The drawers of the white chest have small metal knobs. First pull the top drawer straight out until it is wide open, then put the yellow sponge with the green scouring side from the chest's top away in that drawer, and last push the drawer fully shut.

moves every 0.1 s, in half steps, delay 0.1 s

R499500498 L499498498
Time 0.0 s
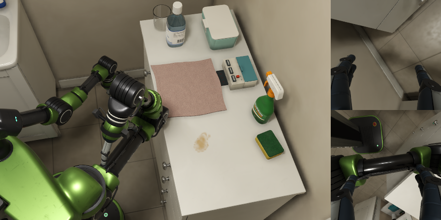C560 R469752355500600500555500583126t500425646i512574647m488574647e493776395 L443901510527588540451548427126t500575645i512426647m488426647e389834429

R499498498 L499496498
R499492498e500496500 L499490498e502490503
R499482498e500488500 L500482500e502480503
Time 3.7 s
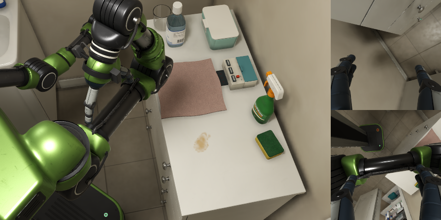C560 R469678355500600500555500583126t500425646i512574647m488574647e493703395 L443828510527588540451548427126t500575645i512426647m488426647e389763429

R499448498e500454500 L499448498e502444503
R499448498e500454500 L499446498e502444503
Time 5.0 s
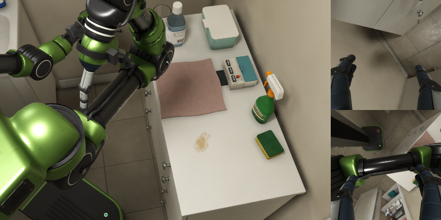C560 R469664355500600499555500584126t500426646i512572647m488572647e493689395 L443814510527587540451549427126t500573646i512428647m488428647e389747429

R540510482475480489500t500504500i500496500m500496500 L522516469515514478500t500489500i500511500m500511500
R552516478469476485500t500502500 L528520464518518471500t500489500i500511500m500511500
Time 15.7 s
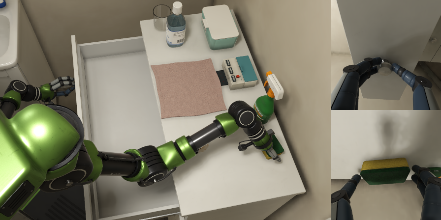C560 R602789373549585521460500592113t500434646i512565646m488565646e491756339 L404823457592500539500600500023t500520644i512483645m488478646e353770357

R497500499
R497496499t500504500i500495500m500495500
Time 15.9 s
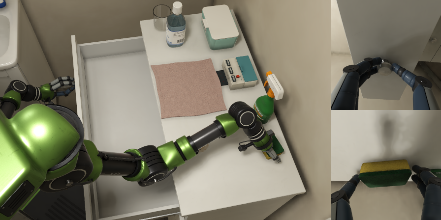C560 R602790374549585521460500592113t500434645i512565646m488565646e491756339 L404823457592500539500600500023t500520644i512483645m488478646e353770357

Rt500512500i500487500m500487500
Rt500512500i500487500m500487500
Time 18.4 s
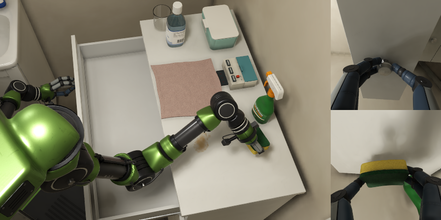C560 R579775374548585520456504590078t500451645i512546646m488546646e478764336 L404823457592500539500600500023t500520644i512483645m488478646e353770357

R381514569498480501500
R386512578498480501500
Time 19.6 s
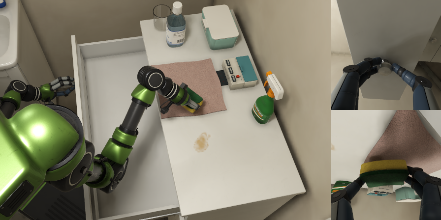C560 R523779418536584540424502565078t500451645i512546646m488546646e455769337 L404823457592500539500600500023t500520644i512483645m488478646e353770357

R386496578505472502500
R384496575505472502500
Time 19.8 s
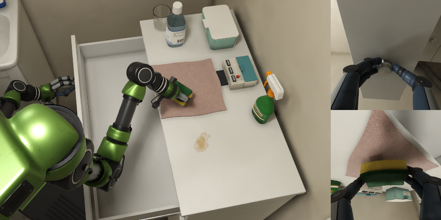C560 R513778425533584544419501558078t500451645i512546646m488546646e453769338 L404823457592500539500600500023t500520644i512483645m488478646e353770357

R382498571505472502500
R381500569505470502500
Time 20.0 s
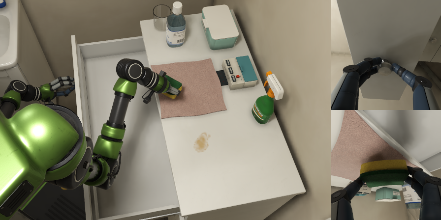C560 R503778432529583547414500552078t500451645i512546646m488546646e451769339 L404823457592500539500600500023t500520644i512483645m488478646e353770357

R379502566505468502500
R378508564505468502500
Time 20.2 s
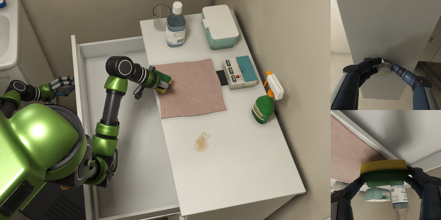C560 R493779438524583551410500543078t500451645i512546646m488546646e449769340 L404823457592500539500600500023t500520644i512483645m488478646e353770357

R378518561503468501500
R382530559501468502500
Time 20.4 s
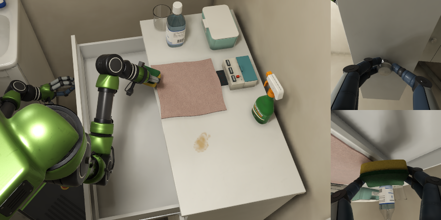C560 R482780443519582554406499535078t500451645i512546646m488546646e447768341 L404823457592500539500600500023t500520644i512483645m488478646e353770357

R393552558498468501500
R407574555497470502500
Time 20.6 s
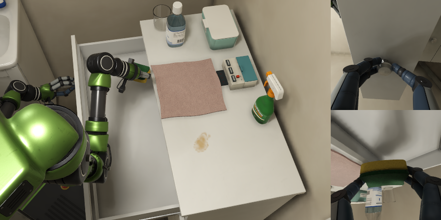C560 R472783449514582555403499526078t500451645i512546646m488546646e446768342 L404823457592500539500600500023t500520644i512483645m488478646e353770357

R432600547496474500500
R454616537496480500500
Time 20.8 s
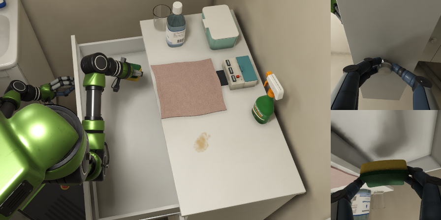C560 R465791453509583555402499518078t500451645i512546646m488546646e444768343 L404823457592500539500600500023t500520644i512483645m488478646e353770357

R478628526496486500500
R489630518496492500500
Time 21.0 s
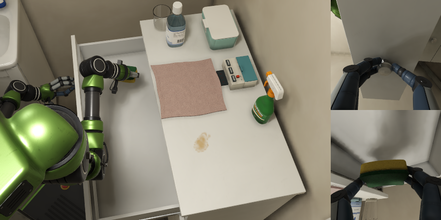C560 R463802456507584554401500514078t500451645i512546646m488546646e444768343 L404823457592500539500600500023t500520644i512483645m488478646e353770357

R499622510
R502608503
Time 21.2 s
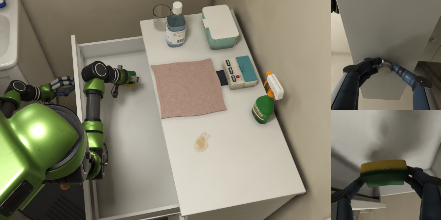C560 R462813458506585553401500512078t500451645i512546646m488546646e444767344 L404823457592500539500600500023t500520644i512483645m488478646e353770357

R502588499
R501568497
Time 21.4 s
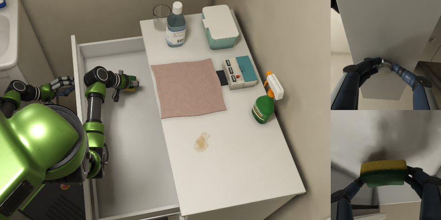C560 R462822458506585553401500512078t500451645i512546646m488546646e444767344 L404823457592500539500600500023t500520644i512483645m488478646e353770357

R501548497
R501532497
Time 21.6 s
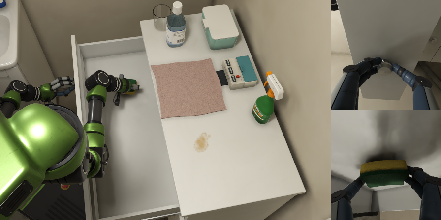C560 R462827458506585553401500512078t500451645i512546646m488546646e444767345 L404823457592500539500600500023t500520644i512483645m488478646e353770357

R501518497t500499501i500501501m500502501
Rt500490501i500510501m500511501
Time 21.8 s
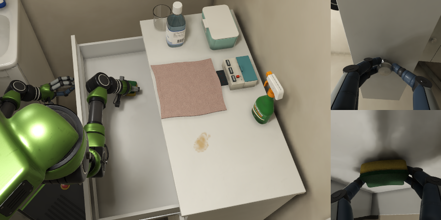C560 R462829458506585553401500512079t500450645i512547646m488547646e444767345 L404823457592500539500600500023t500520644i512483645m488478646e353770357

Rt500485500i500516500m500516500
Rt500487499i500514499m500514499
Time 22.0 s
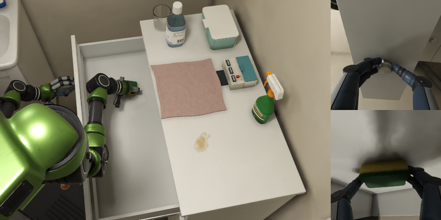C560 R463829458506585553401500512097t500442646i512556647m488556647e444767345 L404823457592500539500600500023t500520644i512483645m488478646e353770357

Rm500508499
Rt500498500i500503500
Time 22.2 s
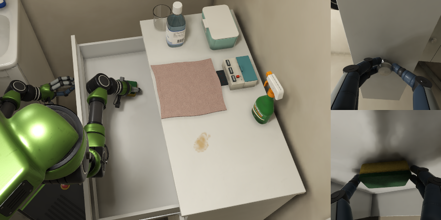C560 R463829458506585553401500512111t500435645i512563646m488563646e444767345 L404823457592500539500600500023t500520644i512483645m488478646e353770357

Rm500501500
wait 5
R500500500
hold
hold
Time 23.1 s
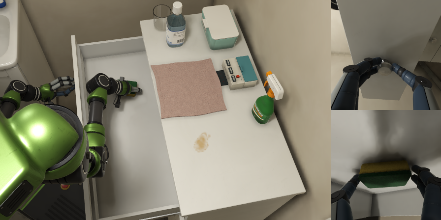C560 R463829458506585553401500512112t500435646i512564647m488564646e444767345 L404823457592500539500600500023t500520644i512483645m488478646e353770357

hold
R501472497
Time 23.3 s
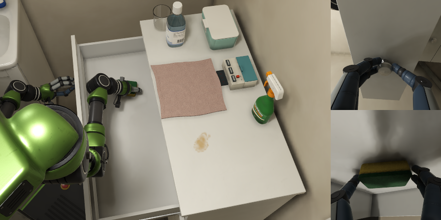C560 R463829458506585553401500512112t500435646i512564647m488564646e444767345 L404823457592500539500600500023t500520644i512483645m488478646e353770357

R499442498
R499404498
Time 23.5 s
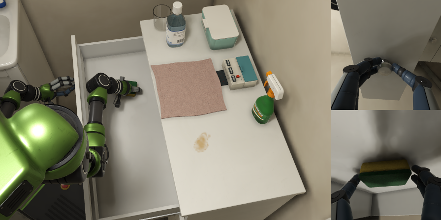C560 R463826458506585553401500512111t500435646i512564647m488564646e444767345 L404823457592500539500600500023t500520644i512483645m488478646e353770357

R499384498
R499370498
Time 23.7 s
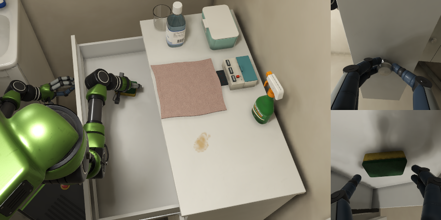C560 R463816458506585553401500512111t500435646i512564647m488564646e444767344 L404823457592500539500600500023t500520644i512483645m488478646e353770357

R499366498
R500364500
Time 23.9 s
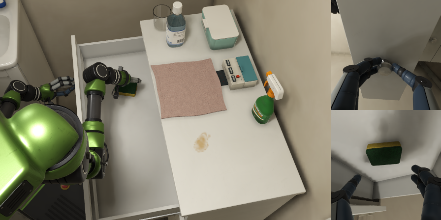C560 R463805458506585553401500512111t500435646i512564647m488564646e444767344 L404823457592500539500600500023t500520644i512483645m488478646e353770357

R499364498 L501498502
R500364500 L511498503
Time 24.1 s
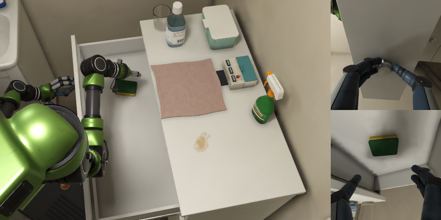C560 R463793458506585553401500512111t500435646i512564647m488564646e444767346 L404823457592500539500600500023t500520644i512483645m488478646e353770357

R499370498 L529498507
R499392498 L561496514
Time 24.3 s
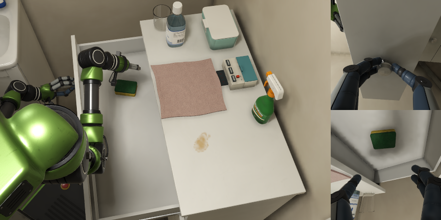C560 R462782458506585553401500512111t500435646i512564647m488564646e444765350 L405823458592500539500600500022t500520643i512484645m488478646e353770357

R500420500 L591496520
R500454500 L611494522i500512496m500522492
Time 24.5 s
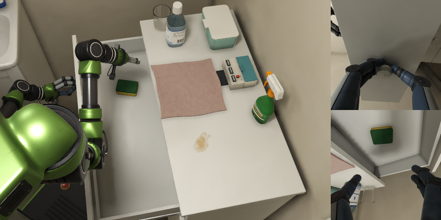C560 R462774458506585553401500512111t500435646i512564647m488564646e444764352 L411824459592500539500600500010t500514641i512492641m488483645e351771359

L625492526t500478490m500521492
L627494525
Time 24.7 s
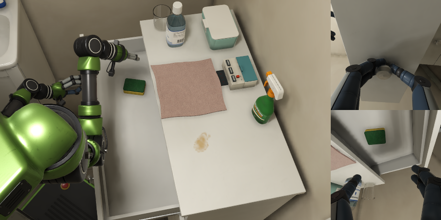C560 R462772458506585553401500512111t500435646i512564647m488564646e444764354 L421824461592500538500600500010t500515641i512492641m488484645e350771363

R501498497 L624494525
L624494525
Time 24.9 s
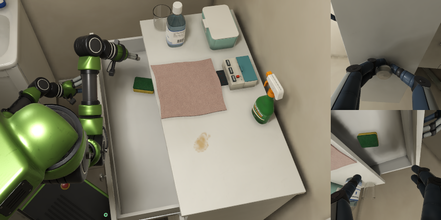C560 R462772458506585553401500512111t500435646i512564647m488564646e444764354 L432823463592500539500600500010t500515641i512492641m488484645e350772368

L623494523
L624494525
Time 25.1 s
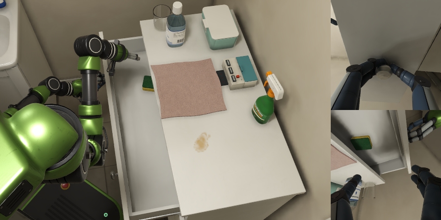C560 R462772458506585553401500512111t500435646i512564647m488564646e444764354 L442823465592500539500600500010t500515641i512492641m488484645e352772374

L624494525
L624494525
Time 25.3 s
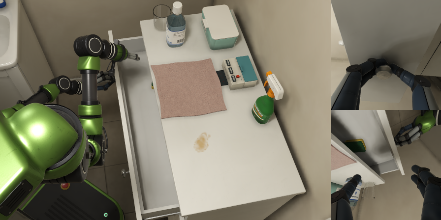C560 R462772458506585553401500512111t500435646i512564647m488564646e444764354 L453823467592500539500600500010t500515641i512492641m488484645e356772380

L621494524
L614492523
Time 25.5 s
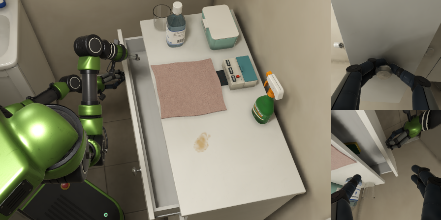C560 R462772458506585553401500512111t500435646i512564647m488564646e444764354 L463823470592500539500600500010t500515641i512492641m488484645e362771386

R501498497 L606492521
L590492518
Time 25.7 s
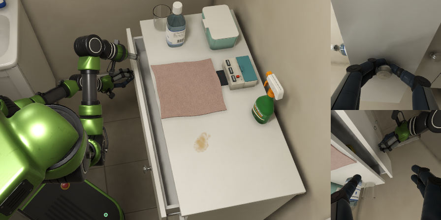C560 R462772458506585553401500512111t500435646i512564647m488564646e444764353 L473823471592500538500600500010t500515642i512492641m488484645e368770392

L574492513
L554494511
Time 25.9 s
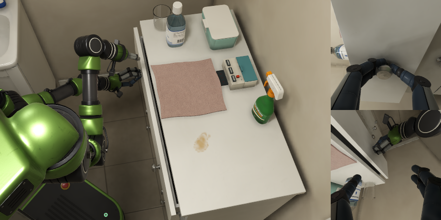C560 R463772458506585553401500512111t500435646i512564647m488564646e444764353 L480823473592501538499600500010t500515642i512493641m488484645e373768396

L538494506
L526494506
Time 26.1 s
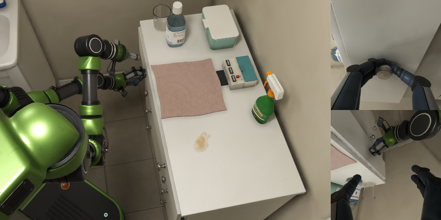C560 R463772458506585553401500512111t500435646i512564647m488564646e444764353 L483823474592501538499600500010t500515642i512493641m488484645e376766398

L520494503
hold
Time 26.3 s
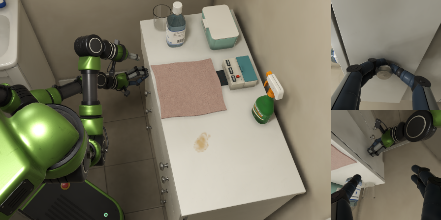C560 R463772458506585553401500512111t500435646i512564647m488564646e444764353 L485823474592501538499600500010t500515642i512493641m488484645e378766399

L504494500
hold
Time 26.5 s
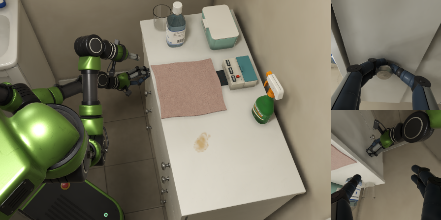C560 R463772458506585553401500512111t500435646i512564647m488564646e444764353 L487823474592501538499600500010t500515642i512493641m488484645e379765400

hold
hold
hold
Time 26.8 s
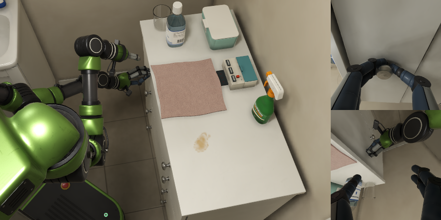C560 R463772458506585553401500512111t500435646i512564647m488564646e444764353 L487823474592501538499600500010t500515642i512493641m488484645e379765400

hold
hold
R496498497 Li500509497
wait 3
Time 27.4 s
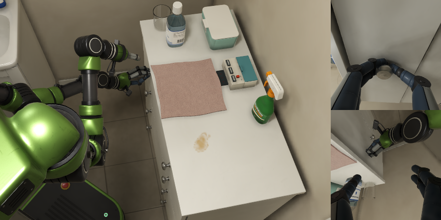C560 R462772458506585553401500512111t500435646i512564647m488564646e444764353 L487823474592501538499600500010t500515642i512493641m488484645e379765400

hold
L499494498
L503494501
L507494501
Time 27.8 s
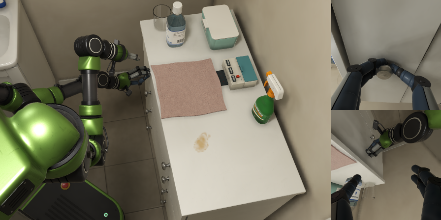C560 R462772458506585553401500512111t500435646i512564647m488564646e444764353 L487823474592501538499600500010t500515642i512493641m488484645e379765400

L508494502
L510494501
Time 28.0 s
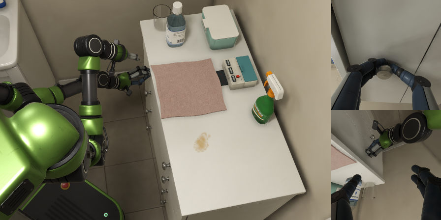C560 R462772458506585553401500512111t500435646i512564647m488564646e444764353 L487823474592501538499600500010t500515642i512493641m488484645e380765401

L499498498500500500500
L499496498
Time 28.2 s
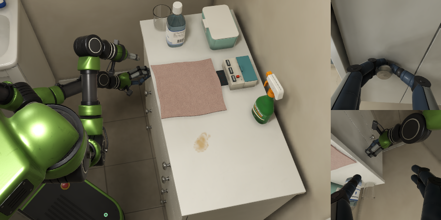C560 R462772458506585553401500512111t500435646i512564647m488564646e444764353 L487823474592501538499600500010t500515642i512493641m488484645e380765401

hold
R499498498
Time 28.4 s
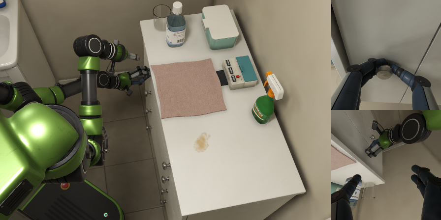C560 R462772458506585553401500512111t500435646i512564647m488564646e444764353 L487823474592501538499600500010t500515642i512493641m488484645e380765401

hold
hold
Lt500478490m500519492
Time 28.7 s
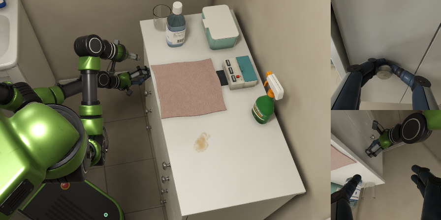C560 R462772458506585553401500512111t500435646i512564647m488564646e444764353 L487823474592501538499600500010t500515642i512493641m488484645e380765401

L500494500501498497500t500489496i500504499m500510497
Lt500501500i500501500m500500501
Lt500502500i500499500m500499500
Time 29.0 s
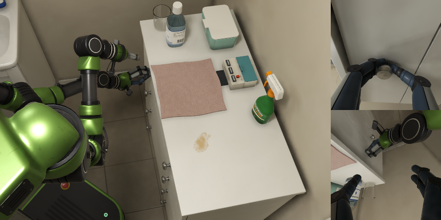C560 R462772458506585553401500512111t500435646i512564647m488564646e444764353 L487823474592501538499600500010t500516642i512493641m488484645e380765400

R501498497 Lt500502500i500497500m500497500
Lt500502501i500495501m500495500
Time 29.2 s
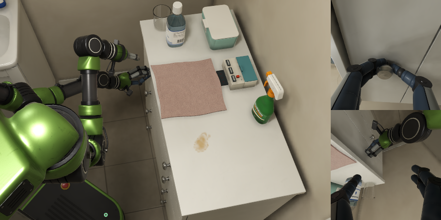C560 R462772458506585553401500512111t500435646i512564647m488564646e444764353 L487823474592500539500600500013t500518642i512493641m488484645e380765400

Lt500510502i500483503m500487500
Lt500523504i500470505m500477501
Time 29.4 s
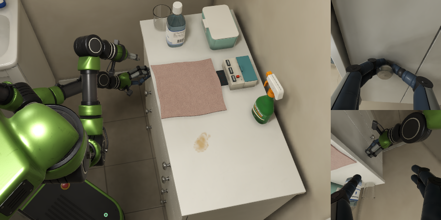C560 R462772458506585553401500512111t500435646i512564647m488564646e444764353 L487823474592500539500600500015t500518642i512492641m488481645e380765400

Lt500527503i500464504m500479500
Lt500525502i500466503m500490501
